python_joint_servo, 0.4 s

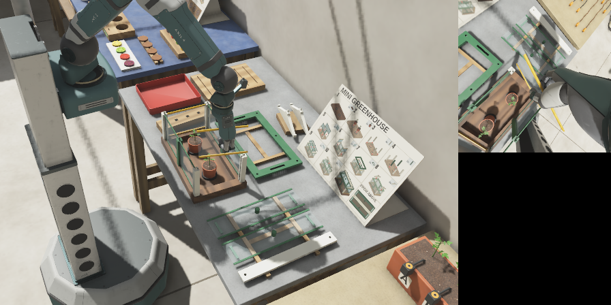R joints 52 33 103 46 39, 371 -349 252, 0 62 -78, -3 -78 -62, 0, tips 26 64 112, 22 71 92, 5 69 99. Torso joints 768. Base. Camera -181 -1346 1233, 38 63 -68, 88 -47 5
arm.servo_j([0.912, 0.578, 1.796, 0.797, 0.679])
arm.gripper.move(0.000)
arm.move_thumb(0.026, 0.064, 0.112)
arm.move_index(0.022, 0.071, 0.092)
arm.move_middle(0.005, 0.069, 0.099)
torso.move(0.768)
base.move(0.000, 0.000, 0.000)

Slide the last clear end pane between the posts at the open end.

arm.servo_j([0.921, 0.598, 1.792, 0.774, 0.680])
arm.move_thumb(0.027, 0.072, 0.106)
arm.move_index(0.022, 0.069, 0.093)
arm.move_middle(0.005, 0.067, 0.099)
base.move(0.000, 0.000, 0.001)
